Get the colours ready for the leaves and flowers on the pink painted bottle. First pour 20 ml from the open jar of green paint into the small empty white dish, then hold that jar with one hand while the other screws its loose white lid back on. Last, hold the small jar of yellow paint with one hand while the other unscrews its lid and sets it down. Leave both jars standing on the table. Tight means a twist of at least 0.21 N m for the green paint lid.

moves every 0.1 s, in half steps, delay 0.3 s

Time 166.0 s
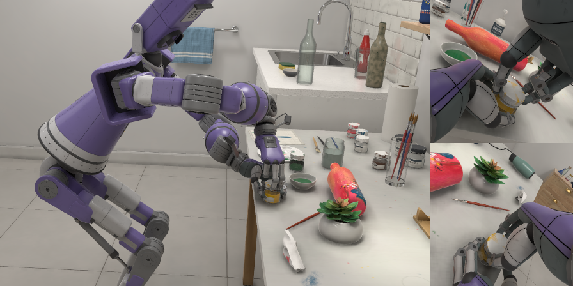C518 R546633574500600500519500402038t520518624i524572626m505570625r490543555e494563545 L547641575522546414403500475041t517484625i524428625m506428625r490457556e504622684

R500502500500490500500
R501502502500486500500
R501502502501484502500
Rt491541484
R502504499500492500500
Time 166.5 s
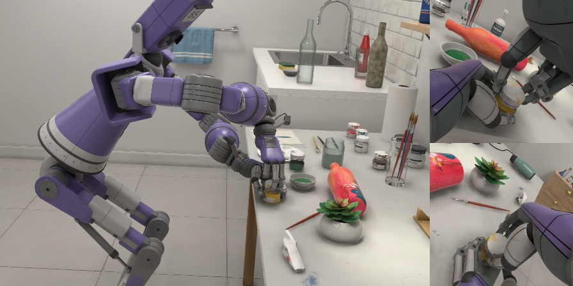C518 R546633574500600500522500402038t520518624i524572626m505570625r490543555e493563545 L546641575522546414403500475041t517484625i524428625m505428624r490457556e504622684

hold
R500502500t491541484m501482493 Lt498458485i497519495m501519494
hold
R500502500502494499500
R500502500502490499500t491541484
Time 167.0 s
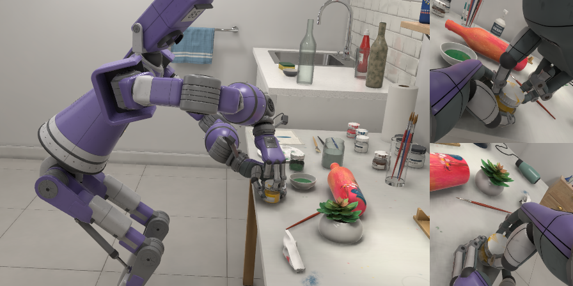C518 R546633574500600500527500404038t519518624i524572626m505570625r490543555e492563544 L546641575523547414403500475041t517484625i524429625m505428624r490457556e504622684

R502502499500486500500
R502502499500484500500 Lt497458485m500518494
R500502500500488500500
R500502500500492500500
hold
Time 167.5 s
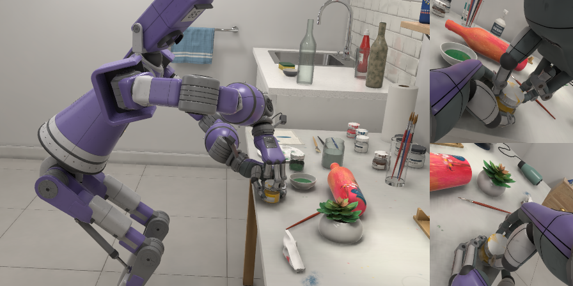C518 R546633574500600500533500405038t517518624i524572626m506570625r490543555e491563543 L546641575523547414403500475040t517484625i524429625m506428624r490457556e504622684

Rt492541485i498479494
hold
hold
Lt496458485
hold
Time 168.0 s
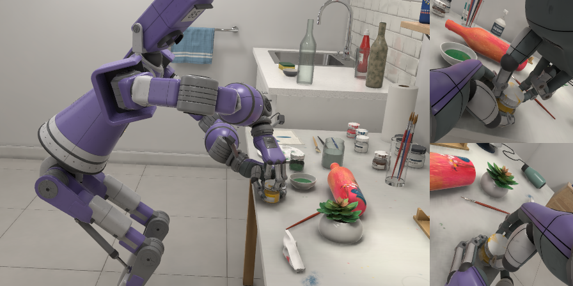C518 R546633574500600500535500406038t515518624i524572626m506570625r490543555e491563543 L546641575523547414403500475040t517484625i524429625m506428624r490457556e504622684

R500502500500494500500
R500502500500488500500
R502502499500484500500t501540486i497481494
R499502498501484502500t510538488m499478492
R499502498501488502500t515538488 Lt503459486m499520494
